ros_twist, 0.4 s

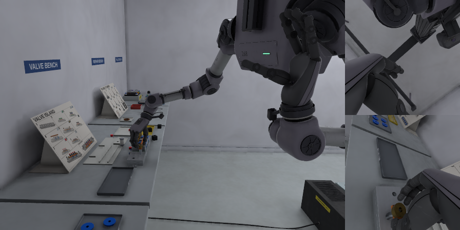R 396 -496 85, 0 -1 -100, 82 57 0, 35, tips 15 22 124, 23 72 125, 5 72 125, -11 40 66, -27 37 59. L 244 277 573, 76 -17 62, 61 -13 -78, 96, tips 15 12 123, 26 -105 124, 5 -106 125, -16 -106 122, -40 -102 103. Base. Camera 559 715 545, -26 -94 -24, -96 27 1

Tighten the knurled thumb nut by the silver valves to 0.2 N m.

right_twist: {linear: {x: -0.001, y: -0.001, z: -0.002}, angular: {x: -0.01, y: -0.01, z: 0.01}}
right_gripper: {position: 0.029}
right_thumb: {thumb_x: -0.001, thumb_y: 0.014, thumb_z: 0.000}
right_index: {index_x: -0.001, index_y: -0.011, index_z: 0.000}
right_middle: {middle_x: 0.000, middle_y: -0.010, middle_z: 0.000}
right_ring: {ring_x: 0.000, ring_y: 0.000, ring_z: 0.000}
right_little: {little_x: 0.000, little_y: 0.000, little_z: 0.000}
left_twist: {linear: {x: 0.000, y: 0.000, z: 0.000}, angular: {x: 0.00, y: 0.00, z: 0.00}}
left_gripper: {position: 0.096}
left_thumb: {thumb_x: 0.000, thumb_y: 0.000, thumb_z: 0.000}
left_index: {index_x: 0.000, index_y: 0.000, index_z: 0.000}
left_middle: {middle_x: 0.000, middle_y: 0.000, middle_z: 0.000}
left_ring: {ring_x: 0.000, ring_y: 0.000, ring_z: 0.000}
left_little: {little_x: 0.000, little_y: 0.000, little_z: 0.000}
cmd_vel: {linear: {x: 0.000, y: 0.000}, angular: {z: 0.000}}
